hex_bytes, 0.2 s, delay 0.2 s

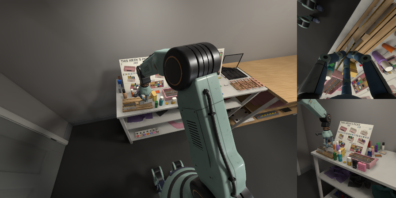R -24 581 482, 0 100 0, -30 0 95, 1, tips 0 -10 146, 6 4 146, -6 4 146. Base. Camera 693, 0 77 64, 100 0 0

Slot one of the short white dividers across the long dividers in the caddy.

5EC7E378B8017ED5E3FFF800800800800800800800800800800800800
